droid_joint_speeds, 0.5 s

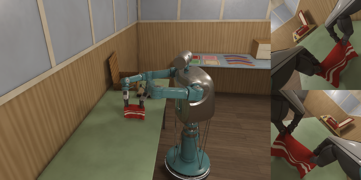R joints 92 9 -75 52 101 -69 -41, 608 5 149, -4 2 -100, 19 98 1, 0, tips 15 34 124, 21 49 125, 8 50 124. L joints 107 5 -100 99 73 -112 158, 482 37 149, 15 -5 -99, -45 -89 -2, 0, tips 16 -36 125, 21 -50 126, 4 -51 123. Torso joints 253. Base. Camera 623 1562 1040, -5 -90 -43, -100 8 -3

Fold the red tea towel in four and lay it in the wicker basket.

[0.12, 0.09, 0.01, 0.09, -0.04, 0.03, 0.29, 1.00, 0.000, 0.000, 0.000, 0.000, 0.000, 0.000, 0.000, 0.000, 0.000, 0.38, 0.06, -0.18, 0.02, 0.16, 0.32, -0.31, 1.00, 0.000, 0.000, 0.000, 0.000, 0.000, 0.000, 0.000, 0.000, 0.000, 0.001, 0.000, 0.000, 0.000]
